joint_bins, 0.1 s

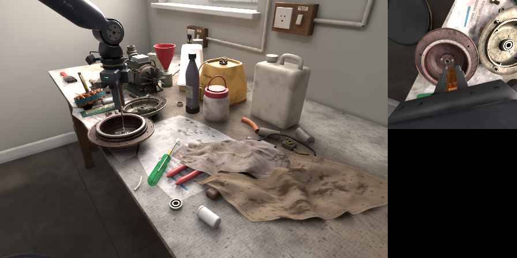R joints -5 56 73 0 50 46, 584 47 131, 0 0 -100, 66 76 0, 19. Torso joints 570. Base. Camera 348 -702 461, 50 71 -49, 82 -58 0

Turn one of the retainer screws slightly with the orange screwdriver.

128 128 129 129 127 171 0 128 128 128 128
